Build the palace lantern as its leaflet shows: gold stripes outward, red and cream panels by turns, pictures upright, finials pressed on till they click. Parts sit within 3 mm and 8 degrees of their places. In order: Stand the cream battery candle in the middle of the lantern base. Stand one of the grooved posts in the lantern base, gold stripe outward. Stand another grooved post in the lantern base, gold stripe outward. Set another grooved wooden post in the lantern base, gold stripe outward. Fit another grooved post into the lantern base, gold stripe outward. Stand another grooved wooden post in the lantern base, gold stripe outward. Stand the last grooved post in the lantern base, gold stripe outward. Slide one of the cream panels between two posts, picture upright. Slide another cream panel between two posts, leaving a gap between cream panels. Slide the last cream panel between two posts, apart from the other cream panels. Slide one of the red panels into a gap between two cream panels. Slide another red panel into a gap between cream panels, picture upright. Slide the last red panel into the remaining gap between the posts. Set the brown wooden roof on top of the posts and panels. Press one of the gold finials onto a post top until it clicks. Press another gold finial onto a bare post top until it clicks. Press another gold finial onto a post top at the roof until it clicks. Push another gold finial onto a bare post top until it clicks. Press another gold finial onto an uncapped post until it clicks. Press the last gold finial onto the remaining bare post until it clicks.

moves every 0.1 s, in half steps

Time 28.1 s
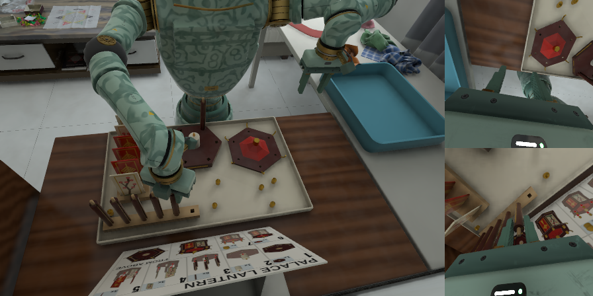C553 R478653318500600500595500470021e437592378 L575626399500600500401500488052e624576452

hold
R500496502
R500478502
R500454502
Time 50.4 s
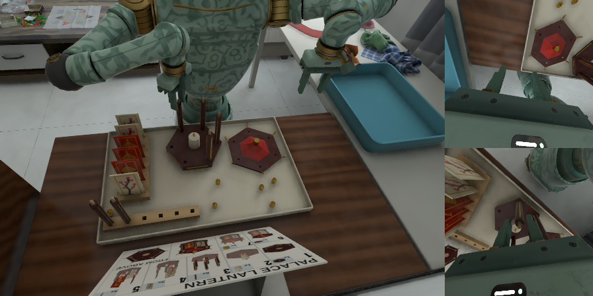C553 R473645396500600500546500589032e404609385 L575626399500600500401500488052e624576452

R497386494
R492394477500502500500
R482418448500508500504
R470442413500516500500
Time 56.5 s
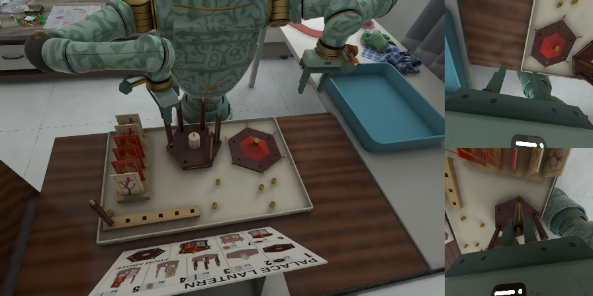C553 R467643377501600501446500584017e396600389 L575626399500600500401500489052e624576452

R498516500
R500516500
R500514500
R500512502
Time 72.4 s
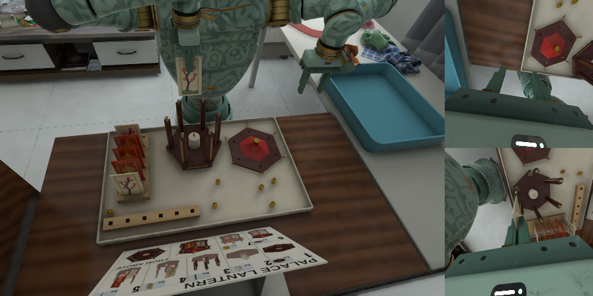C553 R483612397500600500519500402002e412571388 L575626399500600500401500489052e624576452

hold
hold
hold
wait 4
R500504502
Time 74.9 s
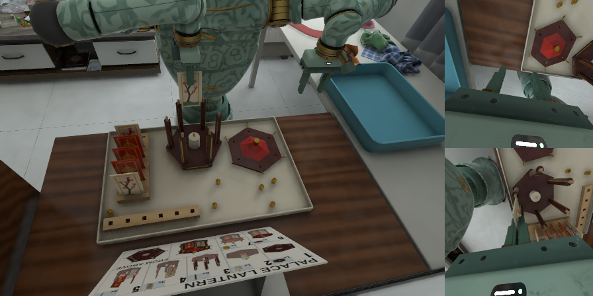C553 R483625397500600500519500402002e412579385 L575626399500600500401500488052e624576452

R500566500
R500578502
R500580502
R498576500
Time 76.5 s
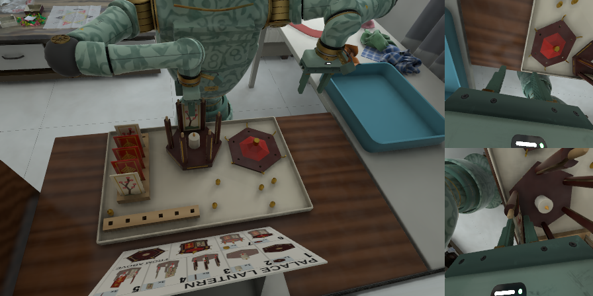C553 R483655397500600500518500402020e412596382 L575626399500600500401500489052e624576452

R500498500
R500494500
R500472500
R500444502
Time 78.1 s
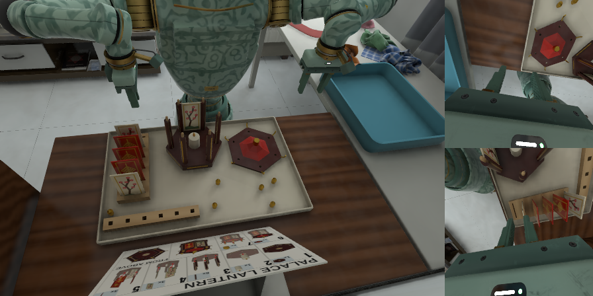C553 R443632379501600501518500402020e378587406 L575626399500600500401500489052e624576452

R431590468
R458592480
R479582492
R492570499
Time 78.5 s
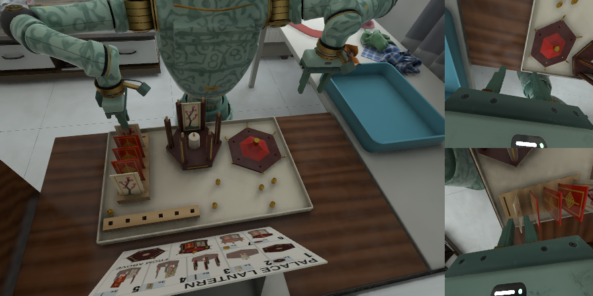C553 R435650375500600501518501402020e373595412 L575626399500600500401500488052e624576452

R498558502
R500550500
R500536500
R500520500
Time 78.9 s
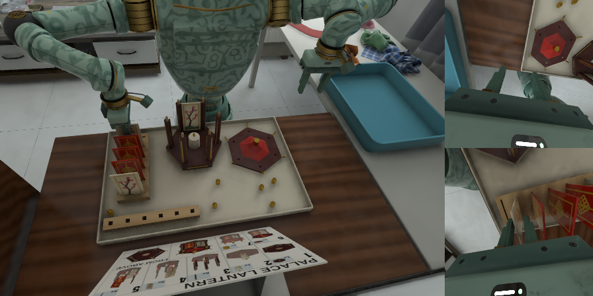C553 R435659375500600500518500402020e373599412 L575626399500600500401500489052e624576452

R500508502
hold
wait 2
R500498502
R500498504500500500480
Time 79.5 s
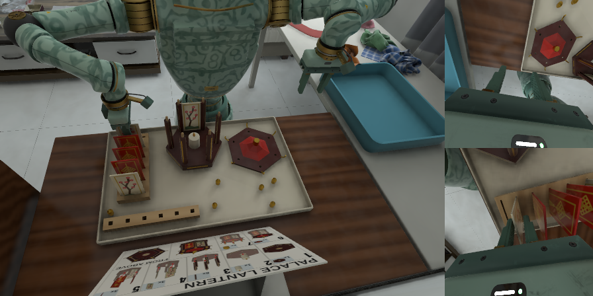C553 R435660375500600500518500402020e373599412 L575626399500600500401500489052e624576452

R500498504
hold
hold
R498494504
R498478504
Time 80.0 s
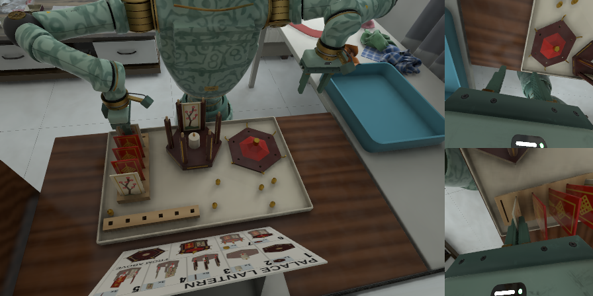C553 R435659375500600499518499402002e372599412 L575626399500600500401500488052e624576452

R500454504
R502420504e504468498
R502394504502498500500
R513384509500494500500
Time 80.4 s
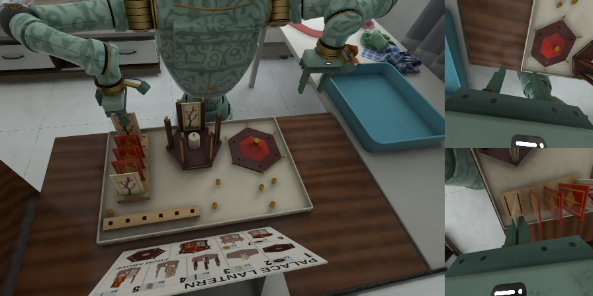C553 R435645376500600500518500402002e372594413 L575626399500600500401500489052e624576452

R528388519500488500500
R554398527500476500500
R575408535500462500500
R593420534500454500500
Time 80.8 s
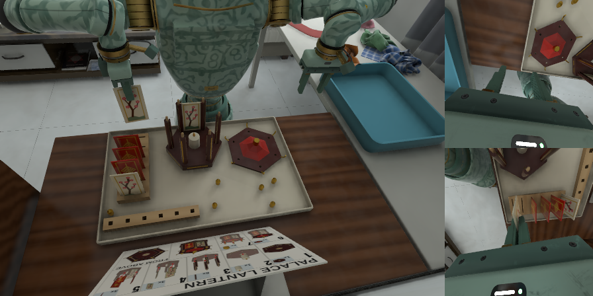C553 R445624381500600500534500406002e379584407 L575626399500600500401500488052e624576452

R604428529500450500500
R611434520500448500500
R614440510500446500500
R616446500500446498500
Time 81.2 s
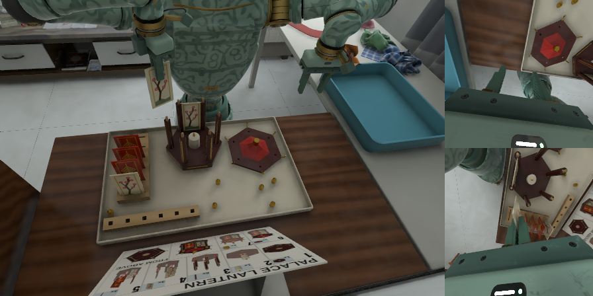C553 R464611385499600500561500421002e398572395 L575626399500600500401500488052e624576452

R619454488500446498500
R623464475500448498500
R620480464500450498500
R602506461498458498500
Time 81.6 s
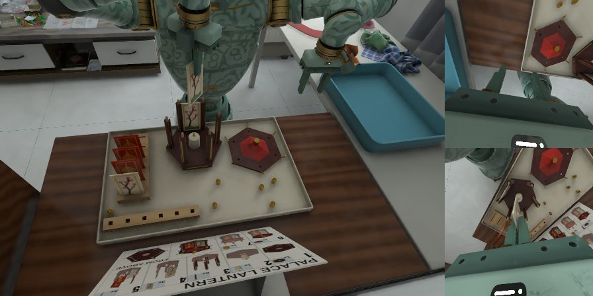C553 R489603381499600501586502449002e422563389 L575626399500600500401500488052e624576452

R578530461496468498500
R546544474498482498500
R519546488
R504536496498498498500
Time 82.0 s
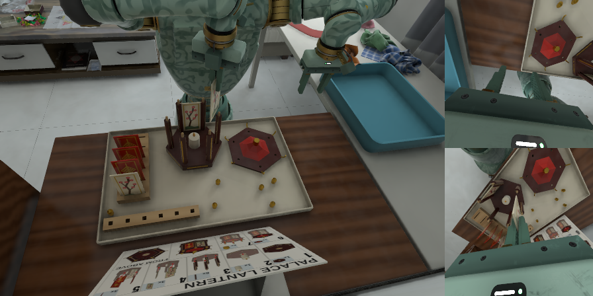C553 R502609375499600501594501466002e432567386 L575626399500600500401500489052e624576452

R500520500
hold
R500502502
R500500500
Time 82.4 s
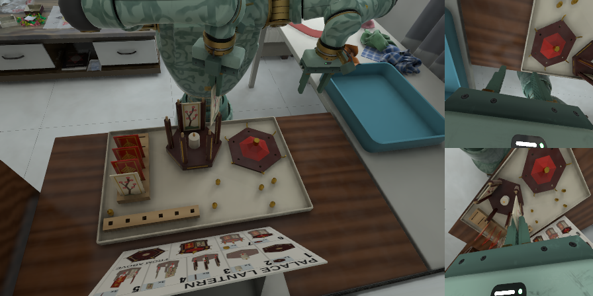C553 R503613375500600500594500467002e431568385 L575626399500600500401500489052e624576452

hold
hold
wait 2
R500504502
R500508502
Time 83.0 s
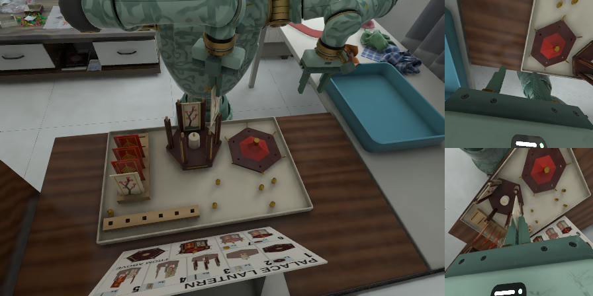C553 R503613374500600500594500467002e431569385 L575626399500600500401500488052e624576452

R500514502
R500518502
R500518502
R500518500
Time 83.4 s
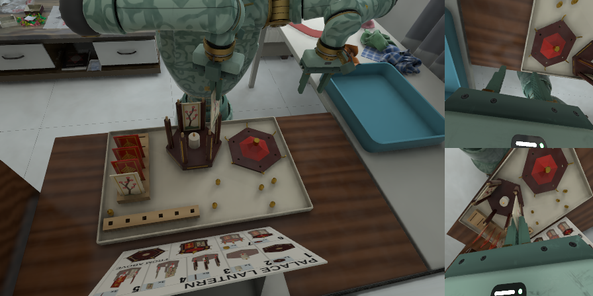C553 R503617375500600500594500467002e431571384 L575626399500600500401500489052e624576452

R500516500
R500514500
R498512502
R498510502
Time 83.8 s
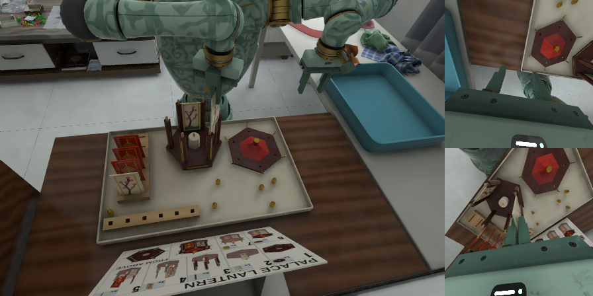C553 R503620375500600500594500467002e431573383 L575626399500600500401500489052e624576452

R500508502
R500506502
R500504502
hold
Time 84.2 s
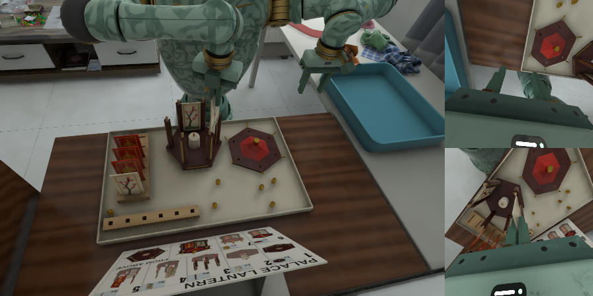C553 R503622375500600500594500467002e431574383 L575626399500600500401500488052e624576452

hold
hold
R500514500
R500534500
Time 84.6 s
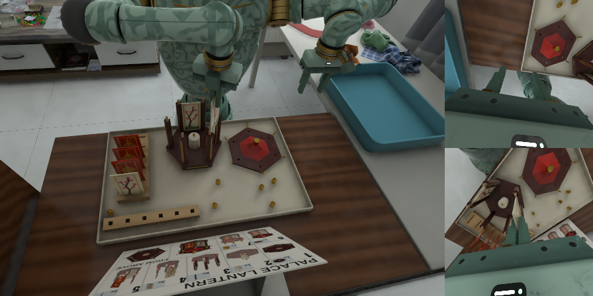C553 R503624375500600500594500467002e430574383 L575626399500600500401500489052e624576452

R500554500
R500566502
R498576502
R498580500
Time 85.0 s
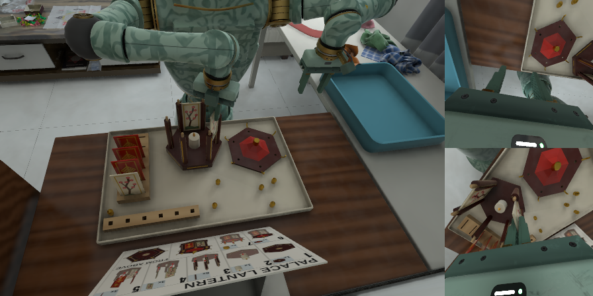C553 R503639375500600500594500467002e430582380 L575626399500600500401500489052e624576452

R500576500
R500566500
R500550502
R500534502
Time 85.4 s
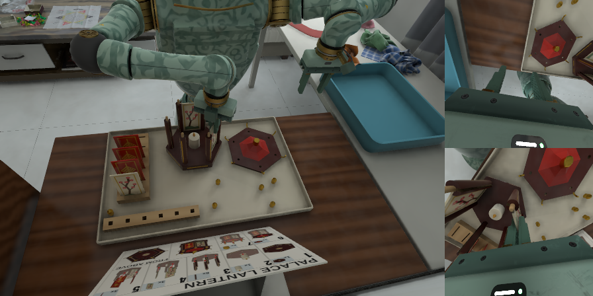C553 R503652375500600500594500467002e430590379 L575626399500600500401500488052e624576452

R500520502
R500512500
R498508500
R498506500
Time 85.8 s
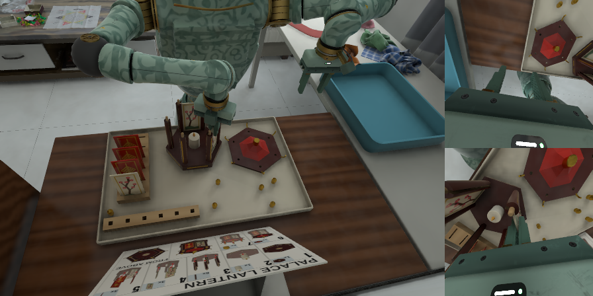C553 R503654375500600500594500467002e430592378 L575626399500600500401500488052e624576452

hold
hold
R500504500500500502518
hold
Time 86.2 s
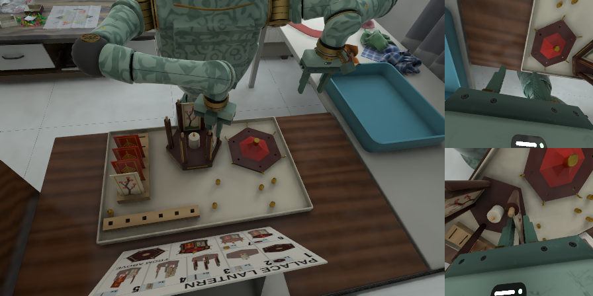C553 R503655375500600500594500467020e430592378 L575626399500600500401500488052e624576452

R500502500500500500500
hold
R498494502
R498470502
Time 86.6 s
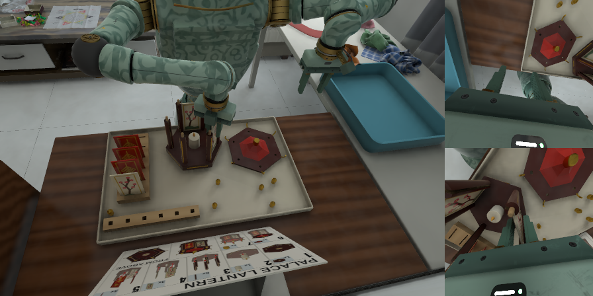C553 R502654375500600500594500467020e430592378 L575626399500600500401500489052e624576452

R500440500
R502406500
R500384502
R492380497500504500500
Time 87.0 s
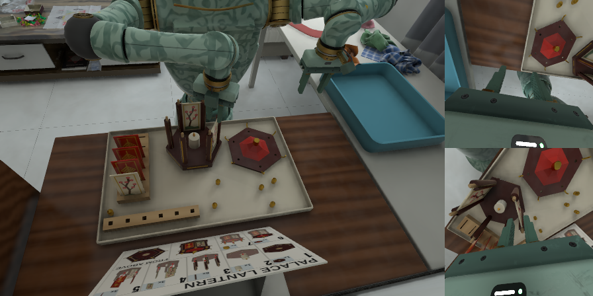C553 R502634374500600500594500467020e430582380 L575626399500600500401500488052e624576452

R479392488500510500500
R449422465500522500500
R419454443502536500500
R398484427502548500500
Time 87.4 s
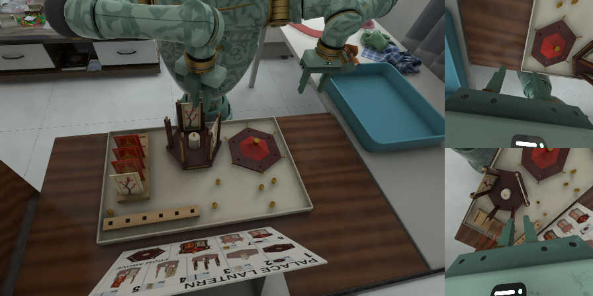C553 R490620366501600501586500449020e422573385 L575626399500600500401500488052e624576452

R390504422500554500500
R390518422500556502500
R392528422500556502500
R394538422500558502500
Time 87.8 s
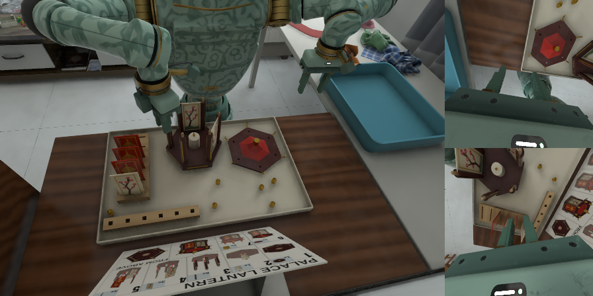C553 R471623351501600501564500423020e408576388 L575626399500600500401500488052e624576452

R396546425500558502500
R400558427498554502500
R407568434498550502500
R428582447498538502500
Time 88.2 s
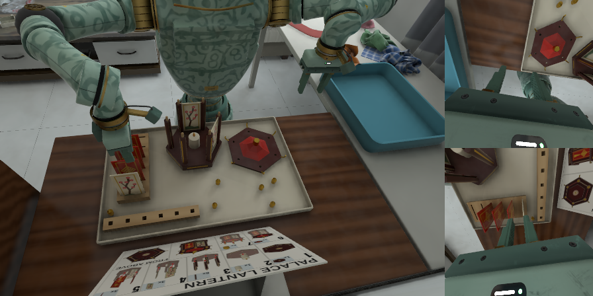C553 R448636335500600501526500403020e400583389 L575626399500600500401500489052e624576452

R449590463500524502500
R474584482500512502500
R490572495
R500560502498500500500
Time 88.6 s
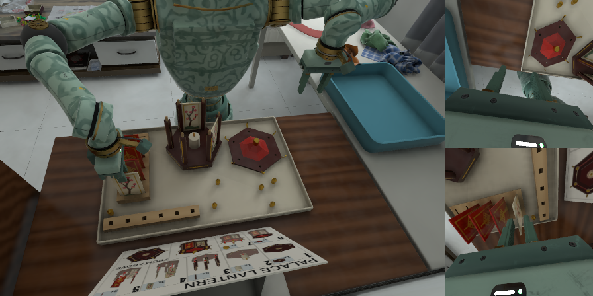C553 R443653332500600501518501402020e398592389 L575626399500600500401500489052e624576452

R502552502
R500536500
R500522500
hold
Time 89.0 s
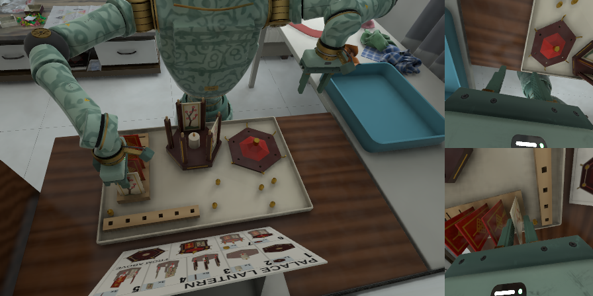C553 R443660332500600501518501402020e398596388 L575626399500600500401500489052e624576452

hold
hold
R500504502
R500510504500500500480
hold
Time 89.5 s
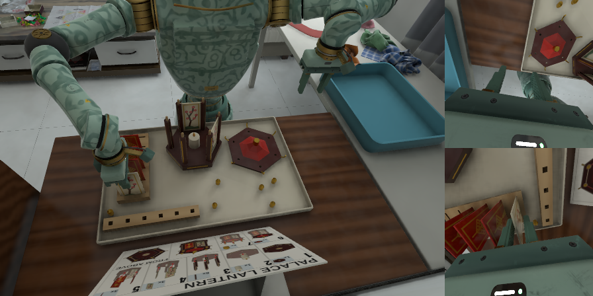C553 R443661332500600500518500402008e398597388 L575626399500600500401500489052e624576452

hold
hold
R500498502
R500480502
R500456504
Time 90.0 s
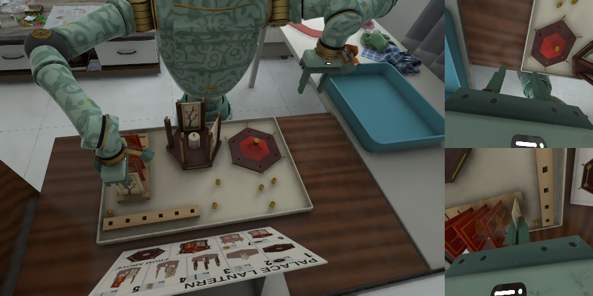C553 R443660332500600500518500402002e398596388 L575626399500600500401500489052e624576452

R500420504
R502396504
R512382503500506500500
R528384506500514500500
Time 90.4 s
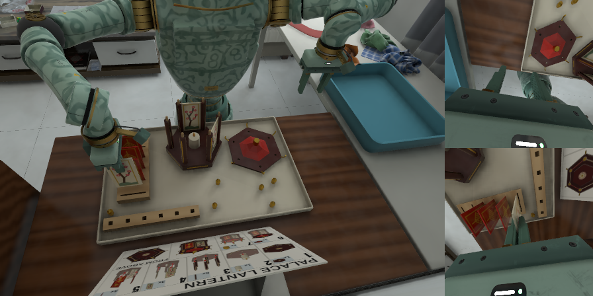C553 R444640333500600500517500401002e398587389 L575626399500600500401500489052e624576452

R549390514500528500500
R568398524500544500500
R577408537502556500500
R578416551502560500500
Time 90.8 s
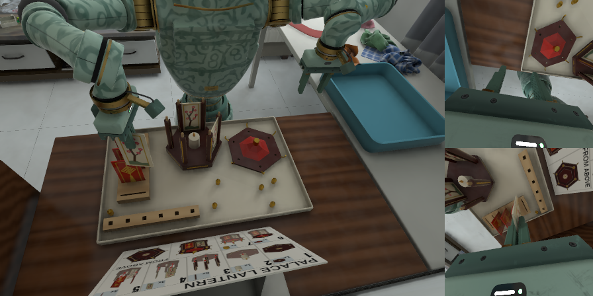C553 R455621336500600500493500400002e406576388 L575626399500600500401500488052e624576452

R572424567502562500500e528472500
R565430582500564500500
R550446597500564500500
R537464606502560500500
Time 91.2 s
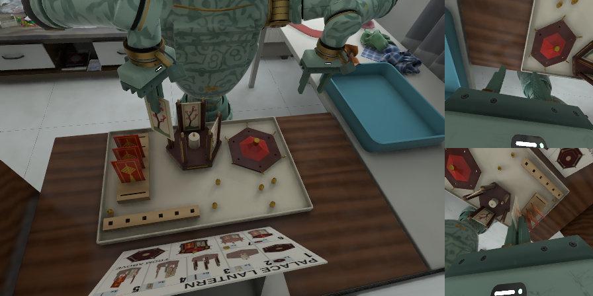C553 R470605353500600499445499416002e410570389 L575626399500600500401500489052e624576452

R518496596502548498500
R505526575502536498500
R498546542502520500500
R498548518502508500500
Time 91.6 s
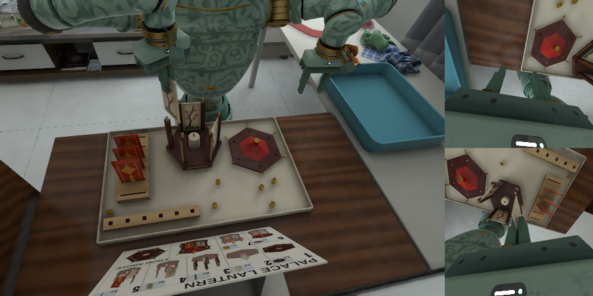C553 R473608368500600499425499434002e406574389 L575626399500600500401500489052e624576452

R500536504502502500500
R500520502
R498508502
hold
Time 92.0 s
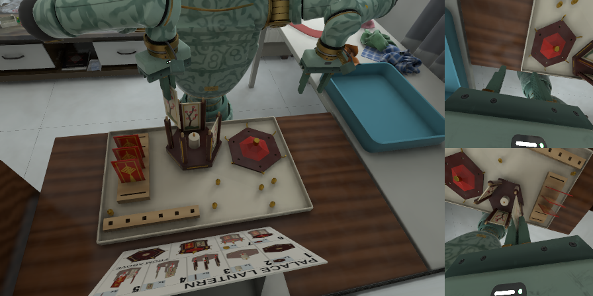C553 R473613369500600500424500435002e405578388 L575626399500600500401500488052e624576452

hold
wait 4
R502504500
R502510502
R502516502
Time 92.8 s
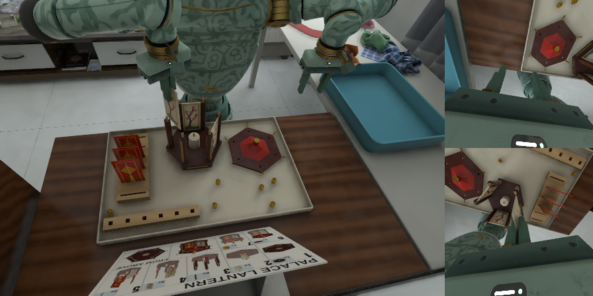C553 R473615369500600500424500435002e405578388 L575626399500600500401500489052e624576452

R502518502
R502520500
R500522500
R500520502
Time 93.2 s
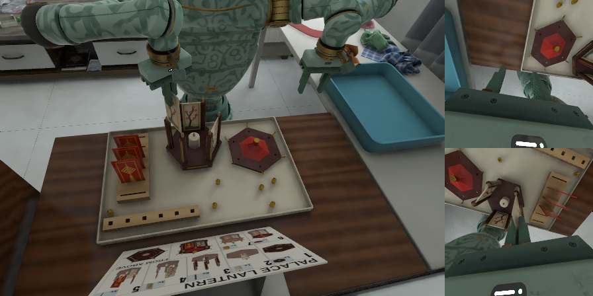C553 R473619369500600500424500435002e405581387 L575626399500600500401500489052e624576452

R500516502
R500512500
R500510500
R500508502
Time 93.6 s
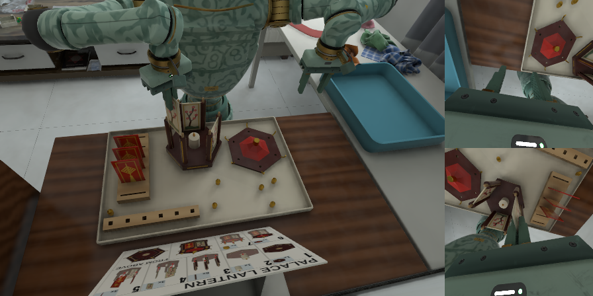C553 R473622369500600500424500435002e405583387 L575626399500600500401500489052e624576452

R500506502
R500504502
hold
hold
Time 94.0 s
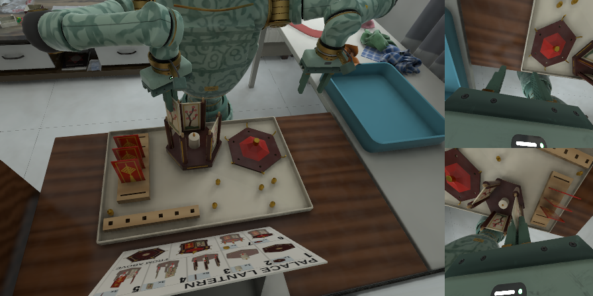C553 R473623369500600500424500435002e405584387 L575626399500600500401500488052e624576452

hold
R498514502
R498534502
R500554500
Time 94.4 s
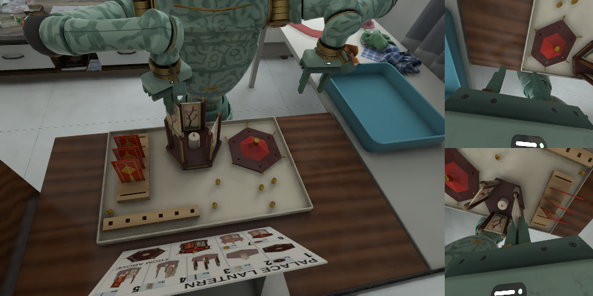C553 R473628369500600500424500435002e404586387 L575626399500600500401500489052e624576452

R500566500
R500576500
R500580500
R500576500
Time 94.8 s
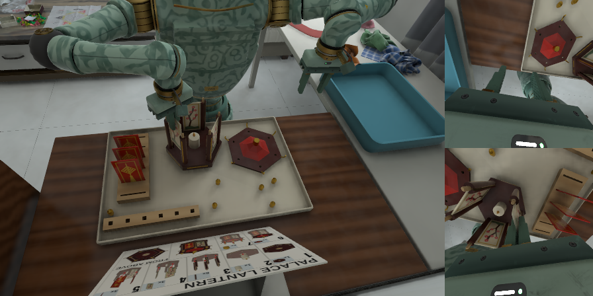C553 R473642369500600500424500435002e403595386 L575626399500600500401500489052e624576452

R500566502
R500550502
R500534502
R500520500
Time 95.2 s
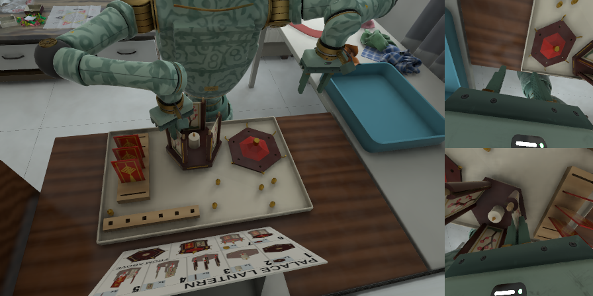C553 R473654369500600500424500435002e402601385 L575626399500600500401500488052e624576452

R500512500
R500508500
R500506500
hold
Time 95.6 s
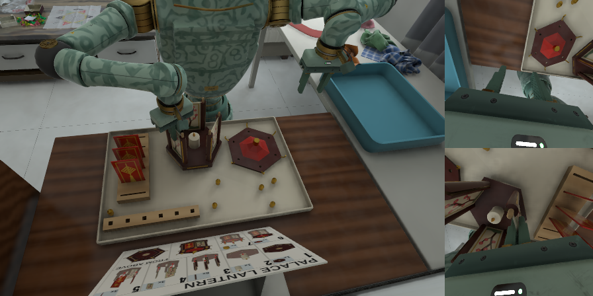C553 R473655369500600499424500435002e402602386 L575626400500600500401500489052e624576452

L500500500
hold
hold
R500506500500500500518
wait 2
